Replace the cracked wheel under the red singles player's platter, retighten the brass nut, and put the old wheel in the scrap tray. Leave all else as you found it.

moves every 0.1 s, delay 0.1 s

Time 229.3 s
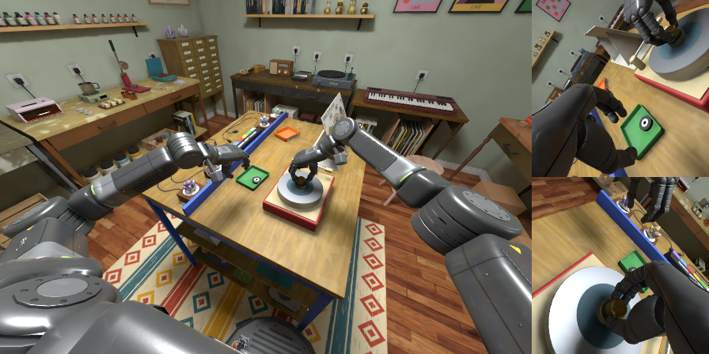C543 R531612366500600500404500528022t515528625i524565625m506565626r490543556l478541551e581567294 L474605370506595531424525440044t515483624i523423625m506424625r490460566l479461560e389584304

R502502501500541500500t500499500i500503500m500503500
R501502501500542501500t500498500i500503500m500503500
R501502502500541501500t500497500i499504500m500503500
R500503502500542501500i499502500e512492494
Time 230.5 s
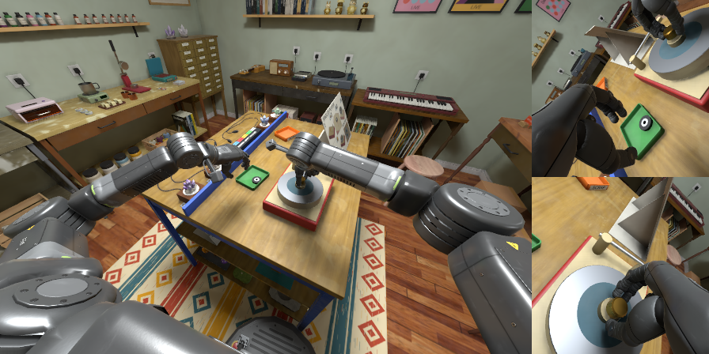C543 R531613366499600500557501582031t515524625i523570625m506570626r490539564l478540557e578565295 L474605370506595531424525440044t515483624i523423625m506424625r490460566l479461560e389584305

R500502501499542499500t500506500i500495500m500494500r500501502
hold
R501501502499504500500t500505500i500495500m500498500
R501501502499498500500t501504498i500498499m500497498
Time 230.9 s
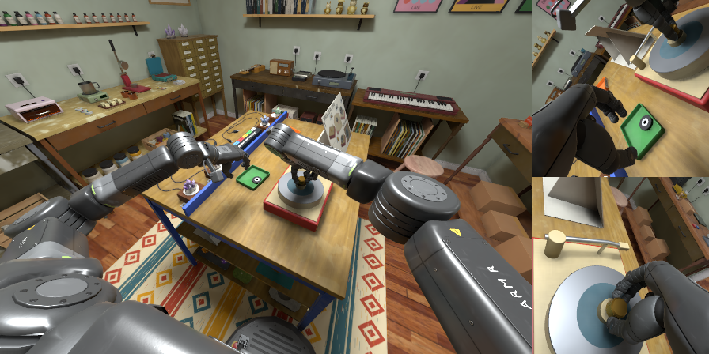C543 R532613366500600501593500538024t515528625i524567626m506566626r490540566l479539559e560563298 L474605370507595531424525440044t515483624i523423625m506424625r490460566l479461560e390584304

R501502501500481500500t501510497i499496499m500495498r500500497l500500498e527494498
R501502501500459500500t501515496i499494498m500493497
R502501501500444501500t501513496r500500497l501500497
R502501501499440501500t501514496i499493498m500493497r500500497e561493484
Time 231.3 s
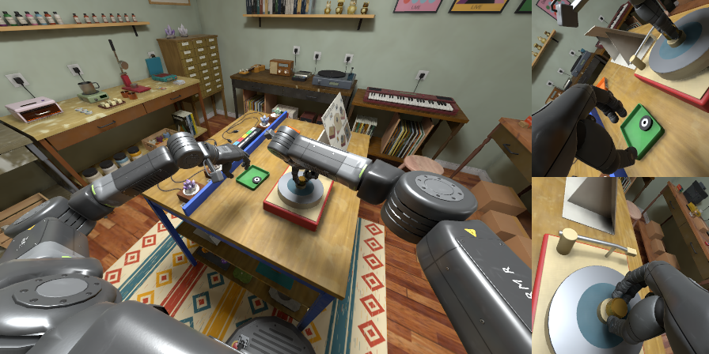C543 R531613366500600500580499560021t515529624i523566625m506565625r490540564l479540558e569562297 L474605370507595531424525440044t515483624i523423625m506424625r490460566l479461560e390584304

R502501501499439501500i499493498r500500497l501500498
R501501501500440500500t500513496m500493498r500500497l500500498
R501501501500445501500e538495482
R501501501500451501500t499513497i499492498r500501497l500500498
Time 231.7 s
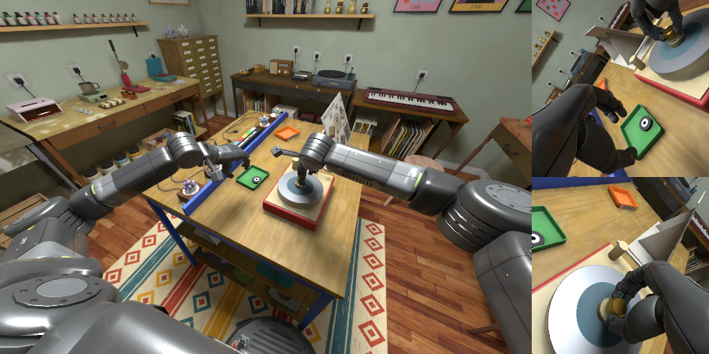C543 R531613366500600500510500600021t516530624i524566625m506565625r490540561l479540555e589562291 L474605370506595531424525440044t515483624i524423625m506424625r490460566l479461560e389584304

R501501502500454501500
R501501502500457501500t499512497r500501498l500501498
R501500503500458501500
R501500503499457500500r500501498
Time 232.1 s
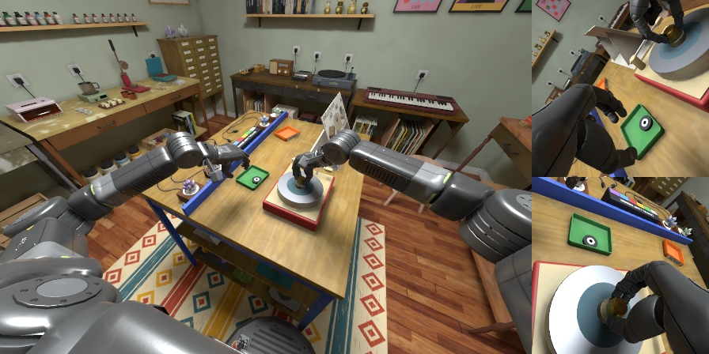C543 R531612366500600500448500585021t515531624i524566625m506566626r490541558l479540553e595564288 L473605370506595531424525440044t515483624i524423625m506424625r490460566l479461560e389584304

R501500503499456500500
R501499504500455500500r499501499l500501499
R501499505500464501500e477495509
R501499504500481501500
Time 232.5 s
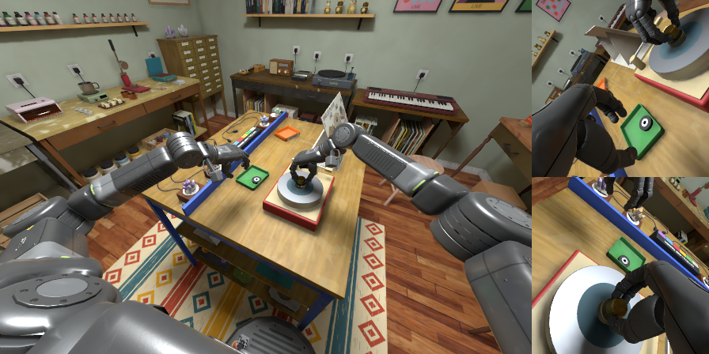C543 R532612366500600500409500542021t514530624i524566625m506566626r490542556l478541552e586568291 L473605370506595531424525440044t515483624i524423625m506424625r490460566l479461560e389584304

Rt502514496i499494498r500501499
hold
hold
R501501504t501510497i499495499m500495498
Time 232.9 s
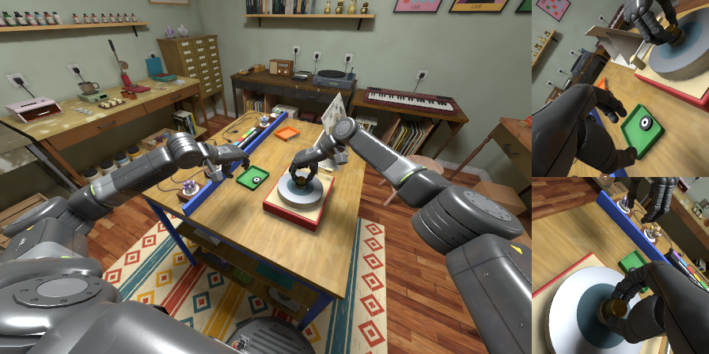C543 R532612366500600500403500526021t514530624i524566625m506565626r490542556l478542551e581567293 L474605370506595531424525440044t515483624i524423625m506424625r490460566l479461560e389584304

R501502504500504499500t500503500i500499500m500498500
R501502503500519499500t500499500i500501500m500501500
R502502502500534500500t500499500m500502500
R502502502500543501500t500499500i500502500m500502500
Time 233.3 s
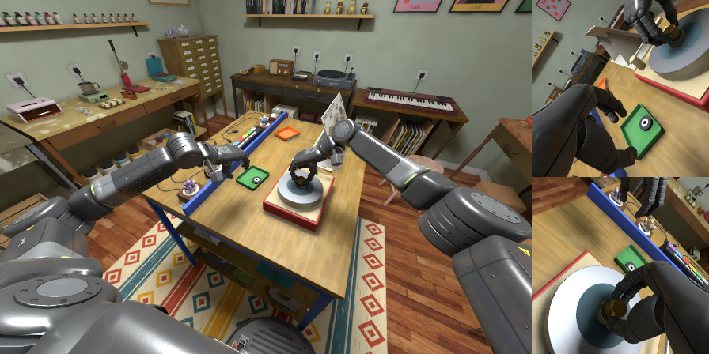C543 R532612366501600500409501541024t514527625i524567625m506566626r490543556l478542551e583567293 L474605370507595531424525440044t515483624i523423625m506424625r490460566l479461560e389584304

R502502502500543501500t500498500i500503500m500502500
R501502502500543501500t500497500i500504500m500503500
R500502502500543500500i500502500
R500501502500543500500t501498500i500499500r500500503l500499501
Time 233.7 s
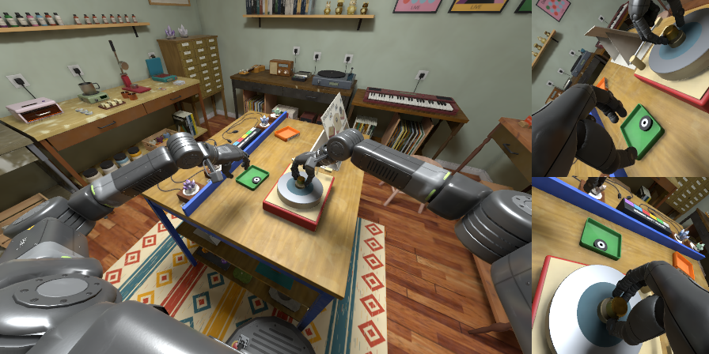C543 R532613366500600500447500585030t514525625i524570625m506570626r490543556l478542551e594564288 L474605370506595531424525440044t515483624i523423625m506424625r490460566l479461560e389584305

R500501502500545500500i500499500m500500499r500499504l501498505
R500501503500550501500r500498507l500499504
R500501503500556501500r500500504l500499502
R500501503500560500500r500500503l500500502
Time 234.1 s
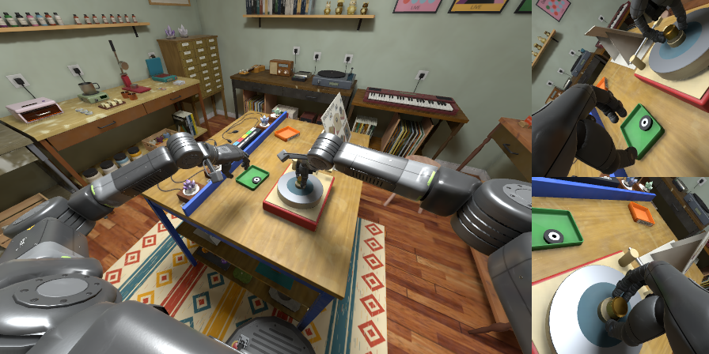C543 R531613366499600500509500600031t515524625i524569625m506570625r490541561l478540555e591560290 L474605370506595531424525440044t515483624i523423625m506424625r490460566l479461560e389584305

R501501503500561499500r500500502e451495517
R500502503499561499500r500500502
R500501503499560500500t500503499i500499500m500499500r500499503l501499503
R499502501499542500500t500507499i500495500m500495500
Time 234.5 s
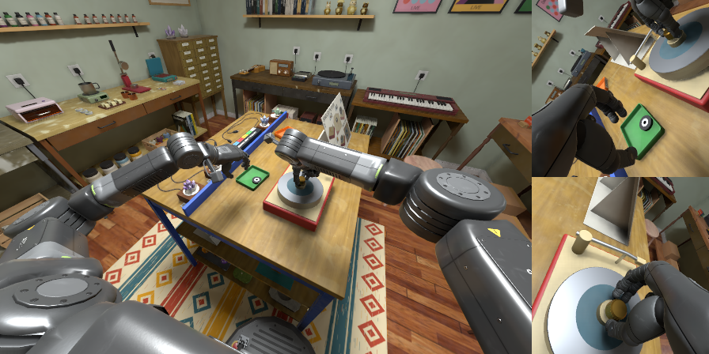C543 R531613367500600501579500561031t515524625i524569625m506570625r490541564l478540557e572560297 L474605370506595531424525440044t515483624i523423625m506424625r490460566l479461560e390584305

R500502501499519500500t500506500
Ri500495500m500495500
R502503501499498500500t501502499i500499499m500499499
R501503501499481500500t501508497i499497499m500497498r500500497l500501498e526492498
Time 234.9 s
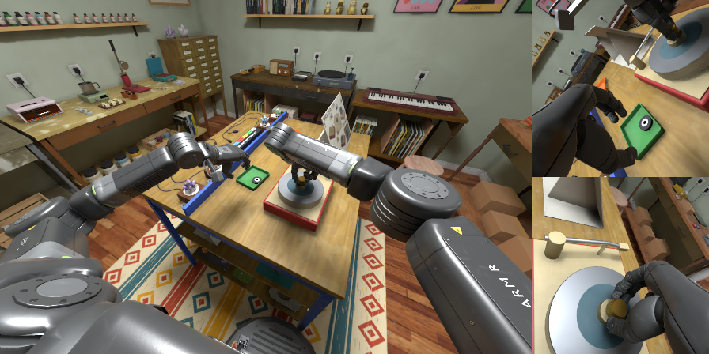C543 R531612367500600501592500538023t515528625i524565626m506566626r490540566l479539559e560561299 L474605370506595531424525440044t515483624i524423625m506424625r490460566l479461560e390584305

R501502501500459500500t501514495i499495498m500495497l501500497
R502502501500444501500t500513496m500495498r500500497l501500497
R503502500499440501500i499494499m500495499r500500497l501501498e561492484
R503502501499440500500r500500497l501500498
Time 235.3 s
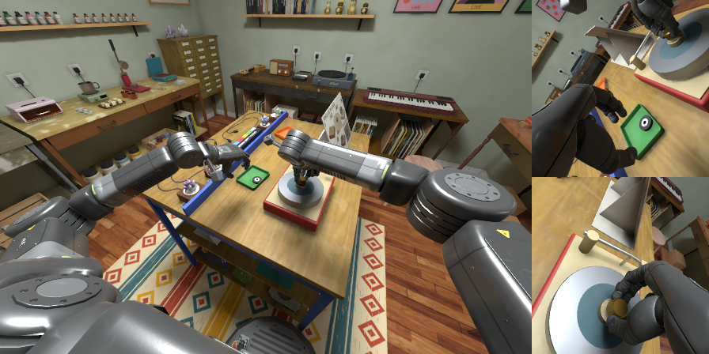C543 R531612366500600500558500582021t516529624i524565625m506566624r490540563l479539556e575560296 L474605370507595531424525440044t515483624i524423625m506424625r490460566l479461560e390584305

R502502501500439500500r500500497l500500498
R502502501500444501500t499512497m500494498r500500497l500500498e539496482
R502502502500451501500
R502502503500455501500r500501497l500501498
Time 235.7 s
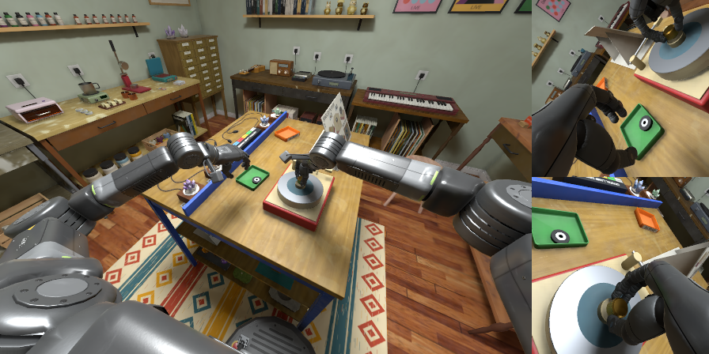C543 R531612366500600500484500599021t516530624i524566625m507567625r490540559l479540554e591560290 L474605370506595531424525440044t515483624i523423625m506424625r490460566l479461560e389584305

R502501503500456501500
R503501503500458501500
R502500504500457500500
R502500504500456500500i499494498r499501499l500501499
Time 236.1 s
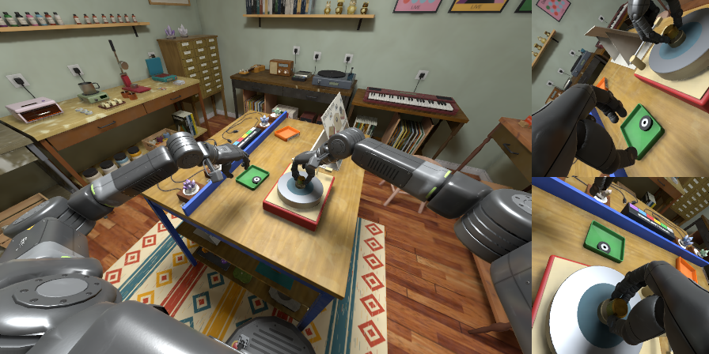C543 R531612366500600500431500573021t515530624i524565625m507567625r490541557l479540552e594564288 L474605370506595531424525440044t515483624i523423625m506424625r490460566l479461560e389584305

R502500505500454500500e475502511
R502500506501464500500e477496510
R502500506501480500500r500502499
hold
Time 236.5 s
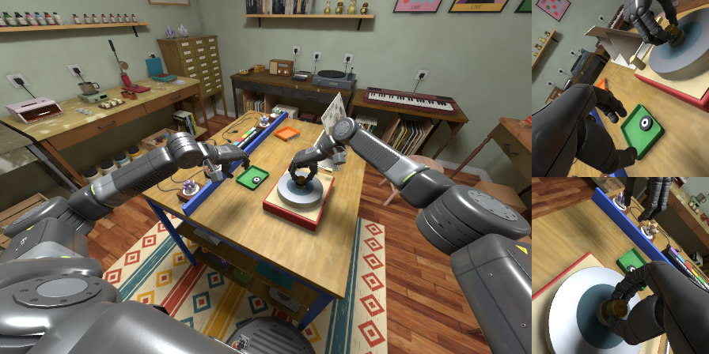C543 R531612366500600500404500527021t515529624i524565625m507566625r490542556l478541551e582567293 L474605370506595531424525440044t515483624i524423625m506424625r490460566l479461560e389584304

R503501505500499500500
hold
R502501505
R502500505 L503501502t500501500m500499500
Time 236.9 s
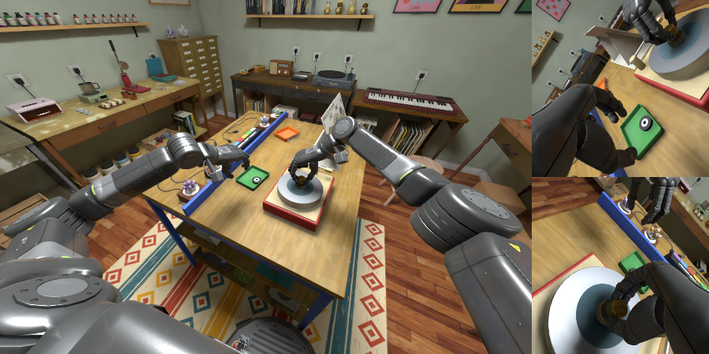C543 R532612367500600500403500525021t515529624i524565625m507566625r490543556l478541551e580566294 L474605370506595531424525440044t515483624i523423625m506424625r490460566l479461560e389584305

R502493504 L511500502
R503485503501501500500 L521500501499501499500
R508480499503504501500 L536499500498502499500
R515482494505508501500 L548498499497503499500
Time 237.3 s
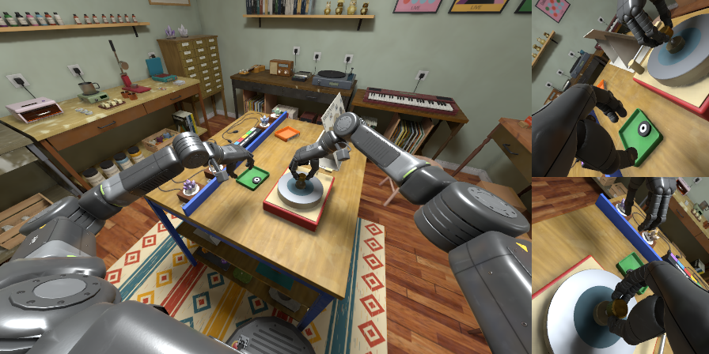C543 R532608366500600501403500526021t515529624i523564625m507566625r490543556l478541551e581565294 L479605370508595530424525440045t515483624i523423625m506423625r490460566l479461560e392586307

R522493488507512502500t501513496m499493497 L558497499496503499500
R526505483509514503500 L560497499495503500500
R528512481510516503500t501512497i500498500m499491497e560504458 L561497499493503502500
R527511481510516503500e554500456 L561496500490503503500
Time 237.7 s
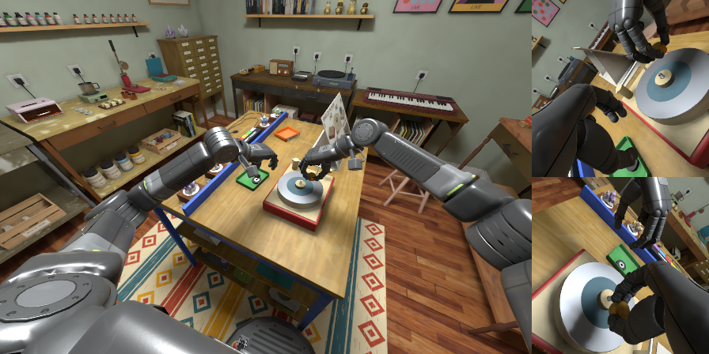C543 R540606361499599512409494541018t515531623i523561624m506568625r490543556l478541551e598566285 L501604368509597523421521442045t515483624i523423625m506423625r490460566l479461560e410593318

R526511480509516503500 L561496501488503505500
R527512480508517503500 L559499501486503506500
R529512480507517503500 L549508500488503505500
R529513480506517504500t499510497m500490497 L537519500491502504500
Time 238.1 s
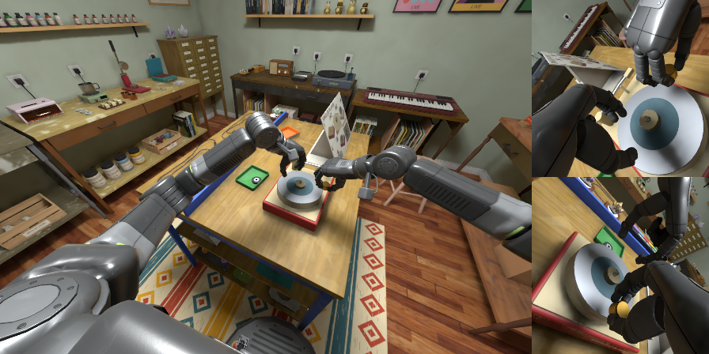C543 R551609353500597525422484560018t516532624i523561625m505568625r490543556l478541551e615567270 L524602367503600506418505443045t515483624i524423625m506423625r490460566l479461560e435592329

R527512481505517504500 L520525501
R524511483504516503500 L508523502
R520509487503513502500 L500516502500500500500
R513506493502509501500
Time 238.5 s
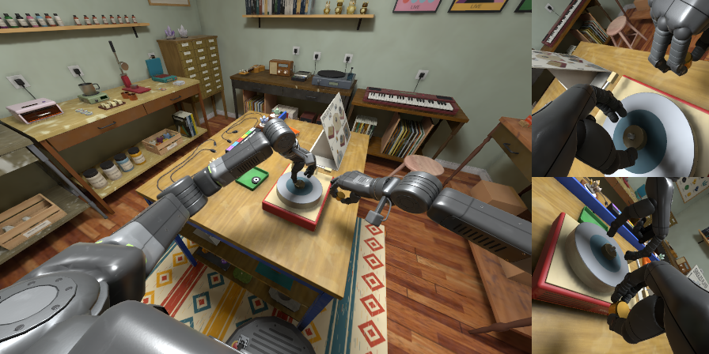C543 R561614345502595532438476575018t516532624i523561625m505568626r490543556l478541551e624571256 L531611367500600500417500444045t515483624i524423625m506423625r490460566l479461560e445593330

R507504498t498510497i500499500m501489496
hold
hold
hold
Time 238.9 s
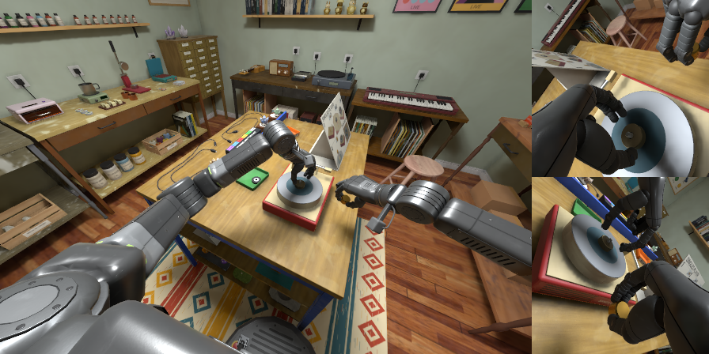C543 R564615343503594533443474578018t515531624i523561625m507568626r490543556l478541551e626572251 L531611367499600500417500444045t515483624i524423625m506423625r490460566l479461560e445593329

hold
R501501502
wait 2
L500502503
hold
L500502502
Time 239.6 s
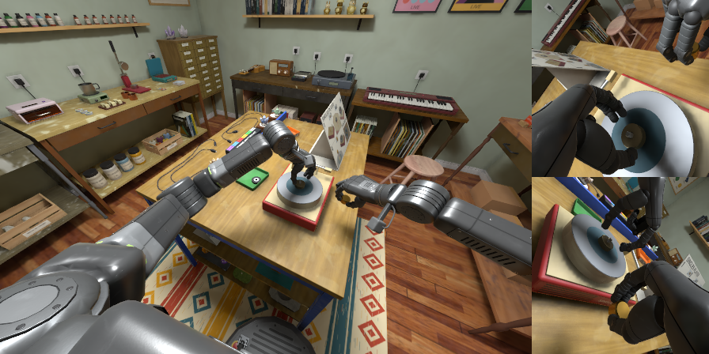C543 R564614343503594533443474578018t515531624i523561625m507568626r490543556l478541551e626572251 L531611367500600500417500444045t515483624i524423625m506423625r490460566l479461560e445593329

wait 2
L500503502
L500505501
Ri500501500 L500506501
L500507501
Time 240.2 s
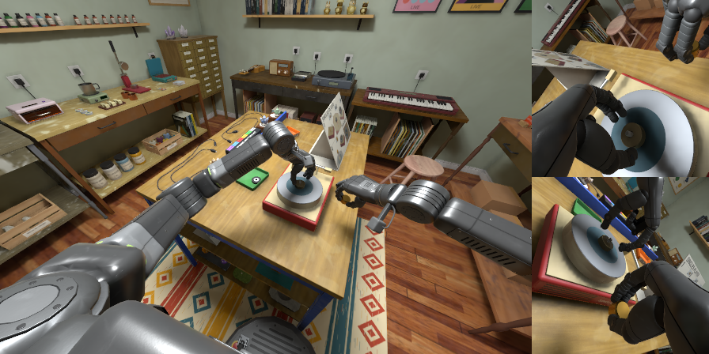C543 R564614343503594533443474578018t515531624i523561625m507568626r490543556l478541551e626572251 L530612367500600500417500444045t515483624i524423625m506423625r490460566l479461560e444594329

L500507501
L500507501
L500507502
Rt499510497i499497499m499490496 L500507502
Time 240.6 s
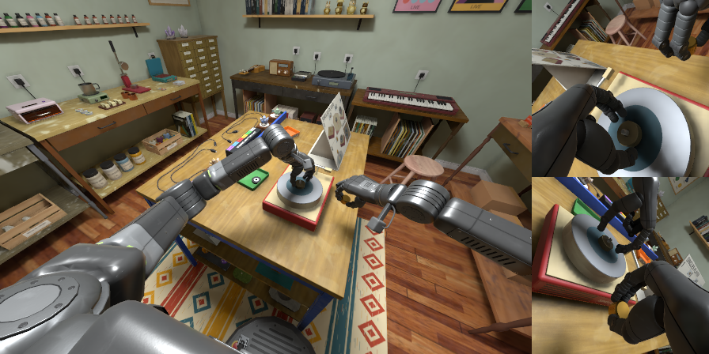C543 R564614343503594533443474578018t515531624i524562625m507568626r490543556l478541551e626572251 L530614366500600500417500444045t515483624i524423625m506423625r490460566l479461560e444595329

L500507502
L500507502
L501508502
L501507502
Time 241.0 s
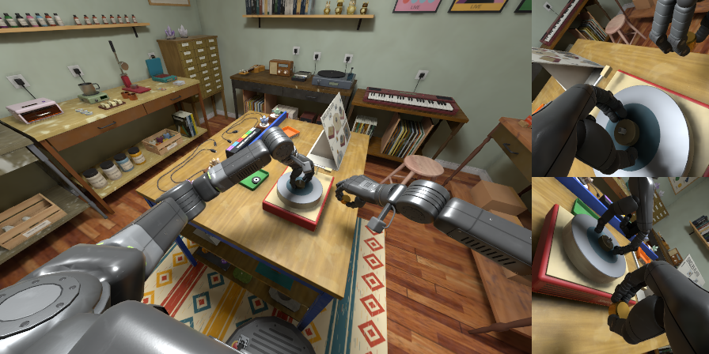C543 R564614343503594533443474578018t515531624i523561624m506567625r490543556l478541551e626572251 L530616366500600500417500444045t515483624i524423625m506423625r490460566l479461560e443596328

L501507502
L500507502
L500502502i500499500
Lm501500500
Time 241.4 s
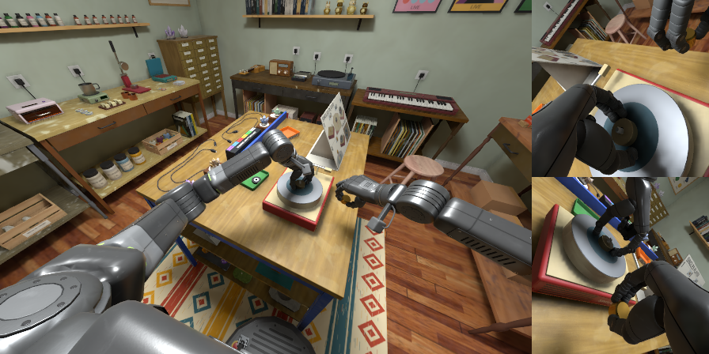C543 R564614343503594533443474578018t515531624i523561624m506567625r490543556l478541551e626572251 L530618366500600501417500444045t515484624i523424625m506423625r490460566l479461560e443596328

Lm501500500
hold
hold
hold
R501501502 Lt500499500i500501500m500501500
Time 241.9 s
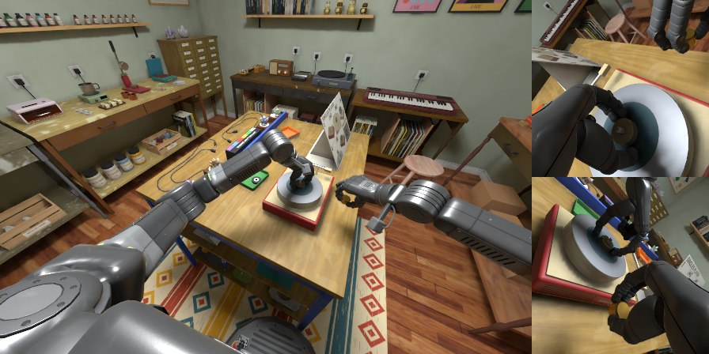C543 R564614343503594533443474578018t515531624i523561624m506567625r490543556l478541551e626572251 L530618366500600500417500444046t515484624i523423625m507423625r490460566l479461560e443596328

Lt500493500i500507500m500507500
Lt500488500i500511500m500512500
Lt500489500i500511500m500512500
Lt500490500i500502500m500499500
Lt500494498i499502499m499504498r500500499
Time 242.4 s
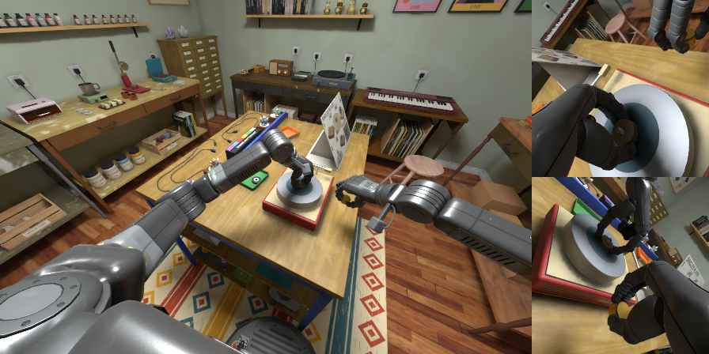C543 R564614343503594533443474578018t515531624i523561624m506567625r490543556l478541551e626572251 L530617366500600501417500444032t515477625i524431626m507430626r490460566l479461560e443596328

Lt501484495i499507498m499508496r500500497l500500497
Rt498511497m500489496 Lt502476492i499513497m499515495l501500497
Lt502477493i499513497r500500497
Lt502476493i498513497r500500497l501499498
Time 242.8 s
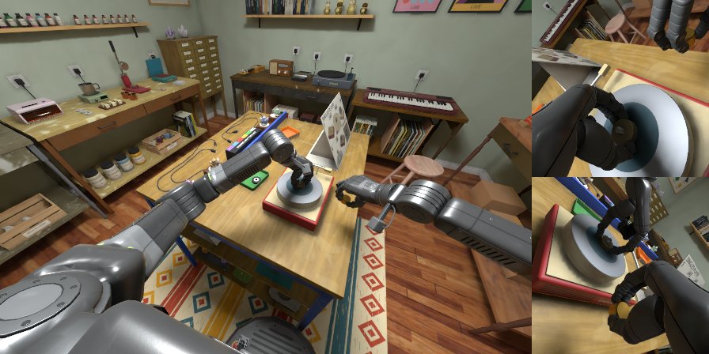C543 R564614343503594533443474578018t515531624i523561624m506567625r490543556l478541551e626572251 L530618366500600500417500444030t515475624i524431625m506430625r490460564l479461557e443596328

Lm500514495l501499498
Lr500500497l500500498
Ll500500498
Lr500499497l500500498
L500499502
